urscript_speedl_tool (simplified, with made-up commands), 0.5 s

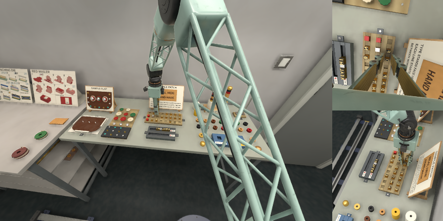R -75 614 719, 0 100 0, 11 0 99, 27. Camera 660, 0 65 76, 100 0 0

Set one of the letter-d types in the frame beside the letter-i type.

speedl(in_tool([0.000, 0.000, -0.008, 0.00, 0.00, 0.00]), a=5)
rq_move(234)
